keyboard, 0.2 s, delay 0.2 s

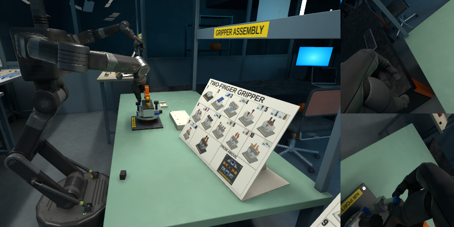R -172 308 1035, 14 98 10, -44 -3 90, 2, tips 16 35 123, 16 58 125, 6 45 63, -10 43 56, -22 42 51. L -240 103 1622, 0 100 1, -98 0 -20, 17, tips 15 -24 124, 16 -69 126, 7 -43 74, -10 -40 66, -21 -39 60. Base. Camera 429, 0 35 94, 100 0 0

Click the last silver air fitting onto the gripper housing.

R> f4 x2 L> x1
